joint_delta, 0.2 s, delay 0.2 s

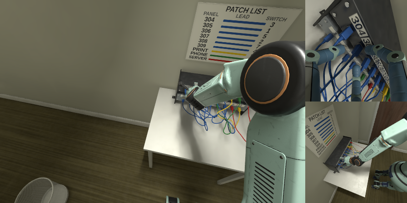R joints -15 30 113 43 -25 28, 607 102 178, 75 -7 -66, 28 -86 41, 44, tips 0 -32 146, 24 14 147, -26 16 145. Torso joints 266. Base. Camera 48 226 758, 60 13 -79, 21 -98 0

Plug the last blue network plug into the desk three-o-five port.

R537409606396504580501t500502501i503501500m500500501 B500500500
